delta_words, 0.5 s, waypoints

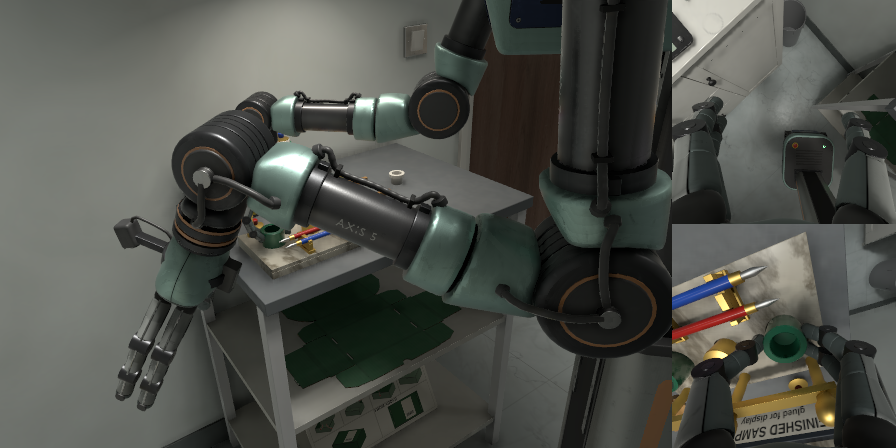R -155 480 908, -1 100 1, -96 0 -30, 37, tips 0 -27 145, 12 26 146, -12 28 146. L -199 362 441, -41 91 10, 23 0 97, 126, tips 0 75 145, 12 -74 147, -12 -74 147. Base. Camera 534, -3 46 89, 100 6 0

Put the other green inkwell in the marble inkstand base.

R down 1 tipaway 0 open 12t500493500i500507500m500507500 L right 0 B500500500
